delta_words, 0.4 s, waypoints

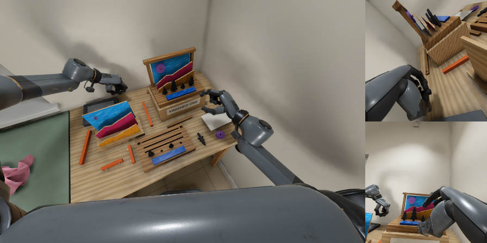R 90 416 359, -75 51 41, -6 -67 74, 22, tips 17 21 124, 26 76 125, 6 43 75, -13 40 67. L -349 538 535, -5 100 8, -81 1 -58, 0, tips 17 -34 107, 25 -56 109, 6 -44 66, -13 -41 58. Base. Head -4 57. Camera 639, 0 84 54, 100 0 0

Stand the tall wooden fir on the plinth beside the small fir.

R left 34 up 26 away 16 tipnear 6 tipleft 15 close 4t500500500i500493500m500501500r500499500 L left 16 up 53 away 14 tipaway 15 ccw 5 tipleft 5t501496499i500504498m500499499r500499499 B500500500
